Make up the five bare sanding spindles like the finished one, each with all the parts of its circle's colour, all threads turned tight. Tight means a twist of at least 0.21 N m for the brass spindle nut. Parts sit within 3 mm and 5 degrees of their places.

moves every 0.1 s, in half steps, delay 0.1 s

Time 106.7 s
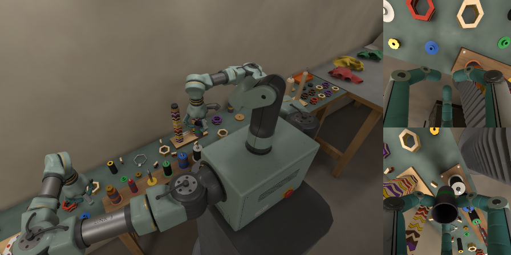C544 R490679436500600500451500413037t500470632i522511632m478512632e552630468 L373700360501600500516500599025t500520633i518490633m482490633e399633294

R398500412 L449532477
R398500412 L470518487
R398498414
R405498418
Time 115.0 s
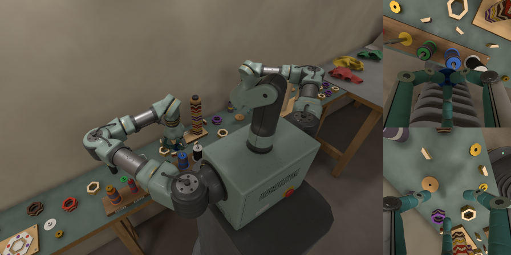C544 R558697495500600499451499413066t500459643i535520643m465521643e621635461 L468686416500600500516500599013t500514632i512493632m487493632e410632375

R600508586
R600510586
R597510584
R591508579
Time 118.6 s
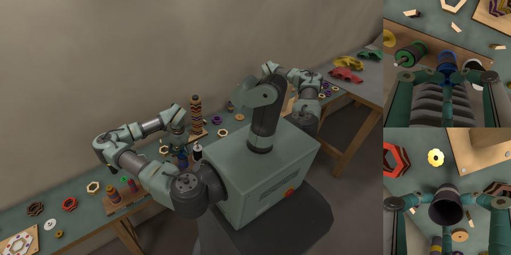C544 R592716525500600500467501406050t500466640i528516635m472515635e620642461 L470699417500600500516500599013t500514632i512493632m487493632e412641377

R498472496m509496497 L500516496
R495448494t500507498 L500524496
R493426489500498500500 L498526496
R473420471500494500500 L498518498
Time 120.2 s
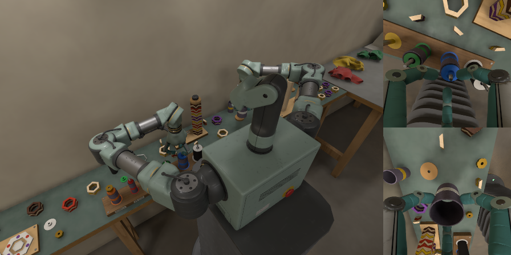C544 R551693487500600500501500400050t500467639i529516636m472516636e618632463 L466696417500600500515500599038t500527633i523487632m477487632e410638374

R401476404500476502500 L365486482500492500500
R401476404500476502500 L362498487500488500500
R403474406498476500500 L360506491500486500500
R403474406498476500500 L361512495500484500500
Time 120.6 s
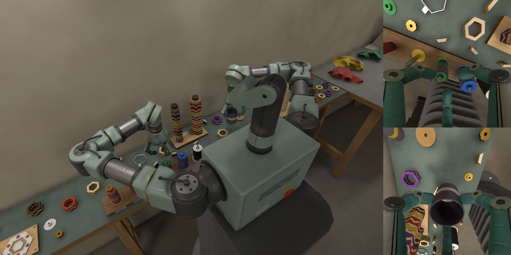C544 R535690471500600501515501401050t500467639i529516636m472516636e605631468 L445692414501600500511500599042t500529633i525485632m475486632e401634359

R403474406498476500500 L361514495500482502500
R403476406500476500500 L363516496500482502500
R403476406500476500500 L363518496500480502500
R403476406500476500500 L363518498500480502500
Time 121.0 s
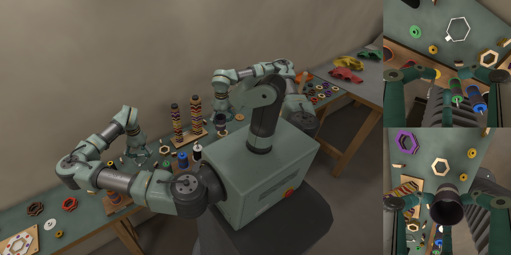C544 R518686455500600500529500404050t500467639i529516636m472516636e586629471 L421695414501600500501500600042t500529633i525485632m475486632e398634347

R404476408500478502500 L363518500500480502500
R408476411498478502500 L369518500500482502500
R415478417498480502500 L379516499502484502500
R428480427498482500500 L397514499502486502500
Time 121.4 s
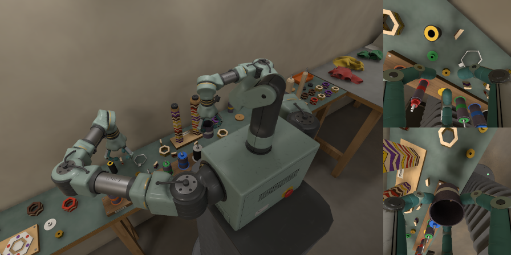C544 R501682440500600501542500409050t500467639i529516636m472516636e564627470 L397699414501600500489500599042t500529633i525485632m475486632e397634344

R444484442500486500500 L417510499500488502500
R464488460500490500500 L446504500500492502500
R484492480500494502500 L474500501
R497496492
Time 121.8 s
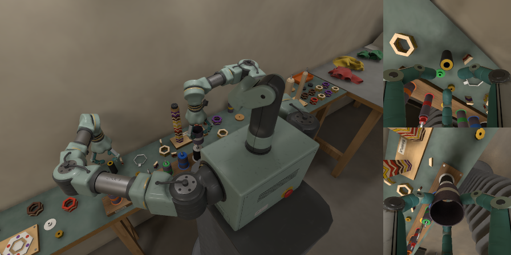C544 R490680429501600500550500413050t500467639i529516636m472516636e549625466 L381701414501600500482500598042t500529633i525485632m475486632e397635345

hold
hold
hold
hold
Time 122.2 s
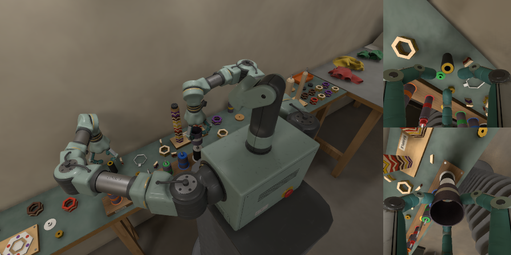C544 R489679428500600500551500414050t500467639i529516636m472516636e548625466 L380701414500600500482500598042t500529633i525485632m475486632e397635345

hold
R504498500
R506498501 L506496499
hold
L506496499
hold
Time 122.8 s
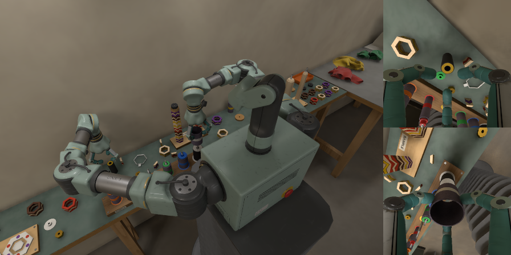C544 R489679428500600500551500414050t500467639i529516636m472516636e548625466 L380701414500600500482500598042t500529633i525485632m475486632e397635345

hold
R504514502 L502510500500480500500
R504530504 L502528498500464500500
R504548504 L502550498500464500500
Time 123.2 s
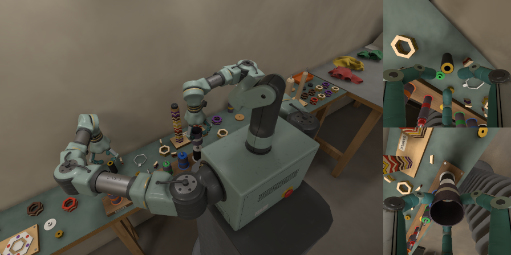C544 R489681429500600500551500414050t500467639i529516636m472516636e548625466 L380702414500600500476500597042t500529633i525485632m475486632e397636345

R502556502 L502564500
R502558500 L502562500
R502554498 L504550500t500494500i497502500m503502500
R504556498 L504528500i496503500m504502500
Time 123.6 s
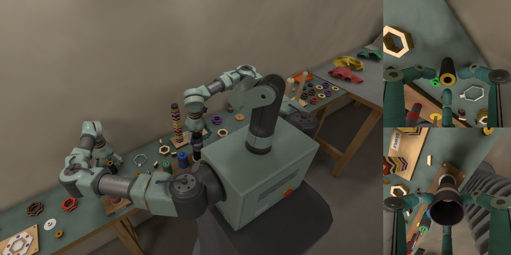C544 R489690429500600500551500414050t500467639i529516636m472516636e549632467 L380713414500600500464500593042t500529633i525485632m475486632e398641346

R504562498 L504512498t500495499m504502500
R504574498 Lt500497500i496502500m504502500
R504578498 Lt500497500i496502500m504502500
R504572498 Li496502500m504502500
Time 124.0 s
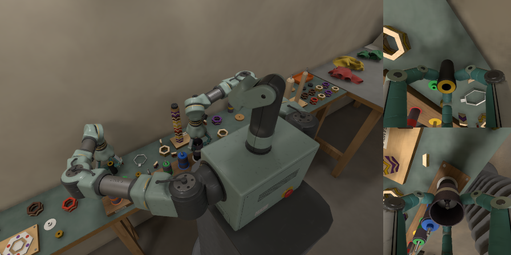C544 R489702429500600500551500414050t500467639i529516636m472516636e549639466 L380716414500600500464500593031t500522633i521488633m480488632e398644347

R504556498 Lt500501499i499501499m501501499
R502534500 Lt500499498i496502497m504502497
Lt500496496i492504495m507504495
Lt500494496i491505495m508504495
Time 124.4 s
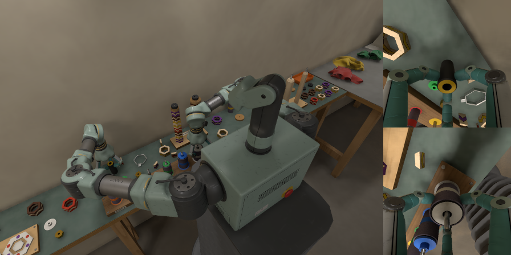C544 R489711429500600500551500414050t500467639i529517636m472516636e549646466 L380716414500600500464500593029t500522632i519489632m481489632e398644346

Lt500495497i492504496
hold
hold
Rt500505498i496498499m504497499 L502480500
Rt500500501i499500500m501500500 L504462500t500496498i493504496
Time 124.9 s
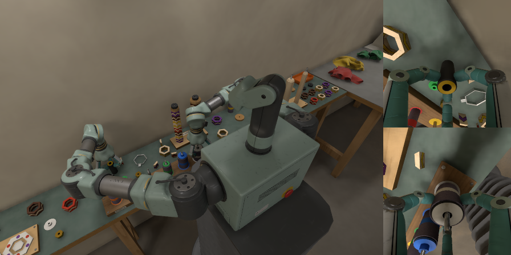C544 R489711429500600500551500414050t500467638i529517636m472516636e549646466 L380716414500600500464500593027t500522631i518490632m481490631e398644346

Rt500498501i501500502m499501502 L504436500
R504496500t500496504i502501504m498501504 L506416497
R504482498i503501505m497501505 L513394495
R504464498 L525382491
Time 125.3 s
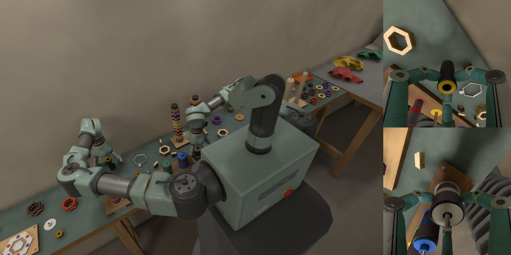C544 R489711429500600500551500414056t500464641i531518639m469518639e549646466 L380706414500600500464500593027t500522631i519490632m481490631e397639346

R502436498t500498501i501500501m499501501 L548384483
R506418499t500501498i498499495m502499495 L570396474
R517412504500496500500t500505493i491495491m508495492 L593418464
R533422511500492500500t500508490 L608438460
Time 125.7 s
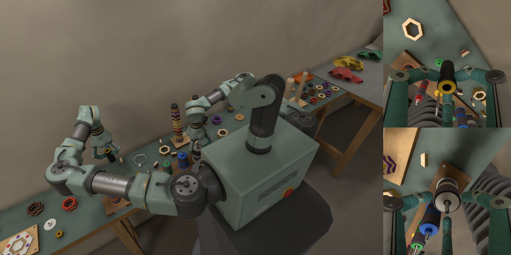C544 R490701429499600500551500414055t500464641i531518639m470518638e549641466 L388687411500600501464499593027t500522631i519490632m481490631e396629341

R563460525500486500500t500505496i501501501m500500501 L618458457
R591498541500480500500t500501500i497499498m503498497 L624470457
R612528550500476498500t500497500i498499498m502499498 L624478455
R618538552500474500500t500499497i499499497m501500497 L624484455e500510498
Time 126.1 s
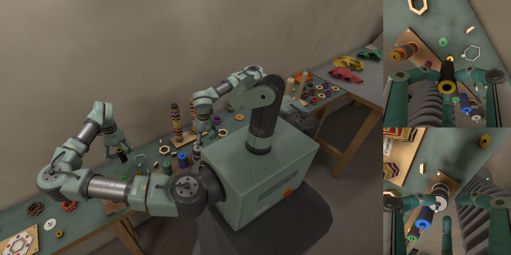C544 R500695433500600500558501419044t500469636i526515634m475514634e558634469 L408680404499600501464499593027t500522631i519490632m481490631e395626335

R618540552500474500500t500503497i499499499m501500500 L616490455
R616540550500474500500t500504498 L604494459
R608536547500476500500 L583498465
R597532542500478500500 L564500475
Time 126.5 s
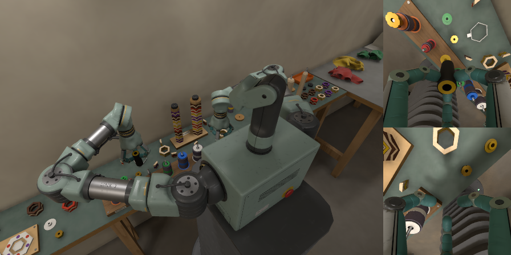C544 R520702442499600500570500429040t500471633i524514633m476514633e581636472 L427679397499600501464499593027t500522631i519490632m481490631e395628334

R578526534500484500500t500501500 L539500484i493505496m507504497
R561520526500488498500
R536512516
hold
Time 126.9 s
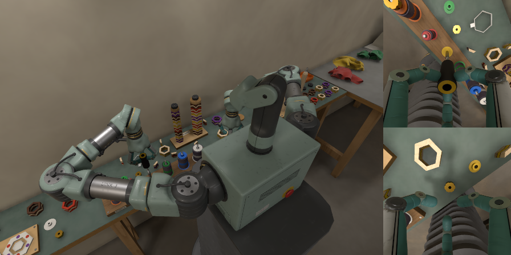C544 R533707448500600500577500436039t500472632i524514633m476514633e598637469 L433679395500600501464499593027t500522631i519490632m482490631e395628335

R504500502500498500500
hold
hold
hold
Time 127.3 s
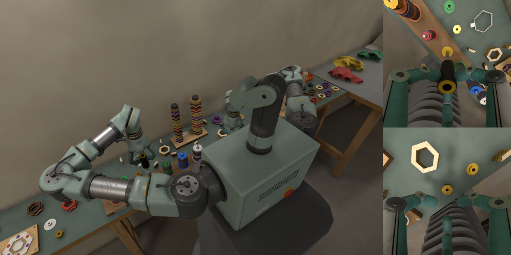C544 R534707449500600500578500437039t500472632i524514633m476514633e601637469 L433679395500600500464500593027t500522631i519490632m482490632e395628335

R502510498 L502512498
R504526498 L502526498
R504550498 L502540498
R502568500 L502544500
R502578498 L502548500
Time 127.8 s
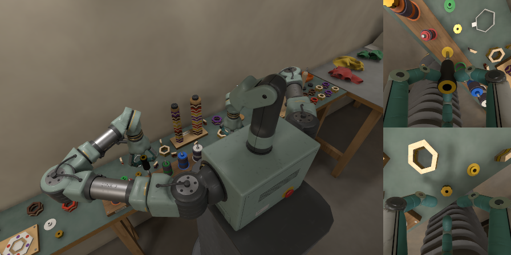C544 R534711449500600500578500437039t500472632i524514633m476514633e601639469 L433683394500600500465500594027t500522631i519490632m482490632e395631335

R502578498 L502548500
R502566498 L502554500t500496499m506505496
R502550498t500504500i496498500m504498500 L502562500
R502528498t500505500m505497500 L500576498
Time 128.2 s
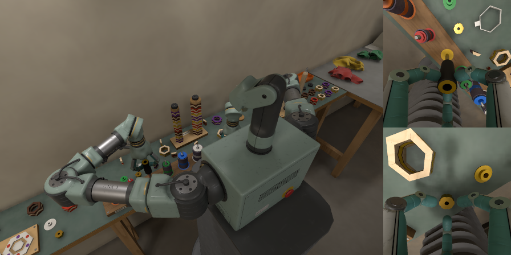C544 R534725449500600499578500437039t500472632i524514633m476514633e600647468 L433692395500600500465500593027t500522632i519490632m481490632e395635335

R502512498i496498500 L500584498
Rt500503500i496497500m505497500 L502576498
Rt500499500i496497500m505497500 L502560498
Rt500498500i496497500m500500499 L502536498
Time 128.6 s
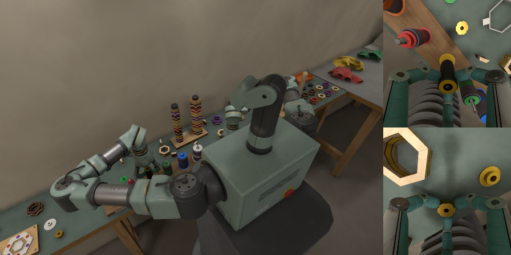C544 R534728449500600500578500437029t500477633i519511633m481511633e599650467 L433706395500600500464500593027t500523632i519491631m481491631e396643335

Rt500500499i498499499m502498498
Rt500505498i496498497m505497497
Rt500506497i495498496m507496496
Rt500505498
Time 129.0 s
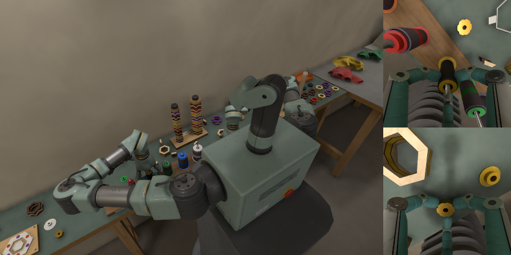C544 R534729449500600500578500437026t500476632i517509632m482510633e599650467 L433710395500600500464500593027t500523632i519491631m481491631e396646335

Lt500494497i494505496m507503496
Rm505496497
hold
R500496498
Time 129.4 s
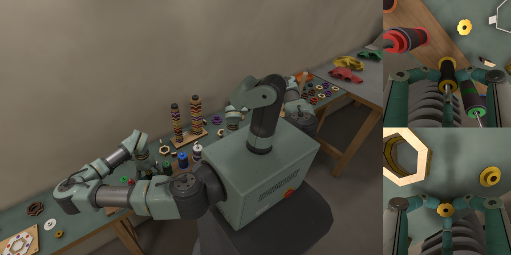C544 R534729449500600500578500437025t500477632i517509632m483510632e599650467 L433710395500600500464500593027t500523632i519491631m481491631e396646335

hold
hold
R500480500 Lt500497498i496502498m503502498
R500460500 Lt500500501i499500500m501500500
R500430498 Lt500502500i501499500m499499500
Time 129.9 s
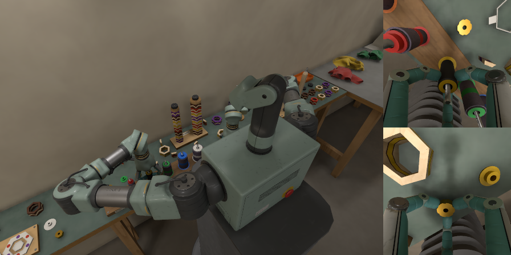C544 R534727449500600500578500437025t500477632i517509632m483510632e599650467 L433710395500600500464500593028t500523632i519491632m481491632e396646335

R500408496500496500500 L502494500t500503500i502499500m498499500
R489388491502484500500t500505497i495497497m506494496 L502482500t500504499i503499499m497498499
R474378485500468500500t500506497i494496497 L502466500i503499500m497498500
R453386475500444500500i494495496m507493495 L502440498
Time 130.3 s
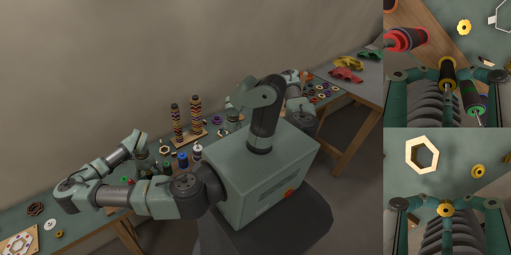C544 R533712449499600500581501441025t500477632i517509632m483510632e600642469 L433709395500600500464500593034t500527632i522489632m479489631e396645335

R436402467500424500500t500506497 L496422502500498500500t500502500i503497500m497498500
R425426460500408500500 L480416520500490500500t500503501i503496501m496497501
R421446456500404500500 L460426540500482500500
R419466456500402500500 L438464557500476500500
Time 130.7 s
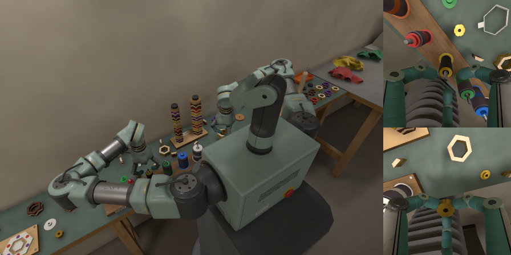C544 R522696443500600500598500481025t500477632i517509632m483509632e588630471 L431697397500600500462500592042t500530633i525486632m475486632e395639335

R419478456500402500500 L424506562500476500500i501499500
R419488458500400500500 L425546550500482500500m500499500
R421492456500400500500 L433564533500488500500
R421492456498402500500 L450562517
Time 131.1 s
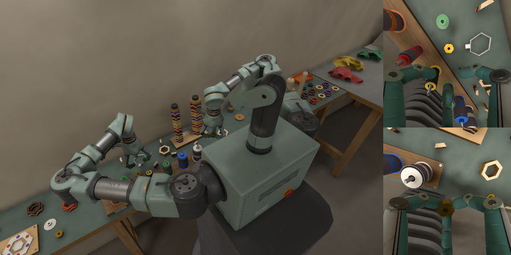C544 R508693436500600500593500538025t500477632i517509632m483509632e570623471 L419699407501600500450500587045t500531633i526485633m474485633e396638339

R423492456498402502500 L465550510500496502500
R423492458498402502500 L482530504
R425494460500404502500
R432494463500414502500
